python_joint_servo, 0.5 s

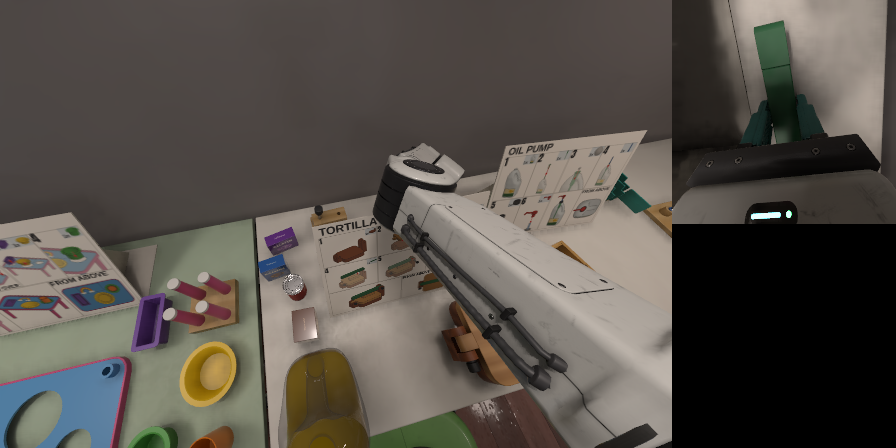R joints -10 66 111 52 -68 -77 35, 824 -115 22, 0 37 -93, 100 1 0, 37. Torso joints 517. Base. Camera 506 178 680, 47 -12 -87, -25 -97 0
arm.servo_j([-0.174, 1.155, 1.940, 0.913, -1.182, -1.343, 0.606])
arm.gripper.move(0.037)
torso.move(0.517)
base.move(0.000, 0.000, 0.000)

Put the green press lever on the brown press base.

arm.servo_j([-0.197, 1.203, 1.961, 0.986, -1.213, -1.366, 0.576])
arm.gripper.move(0.000)
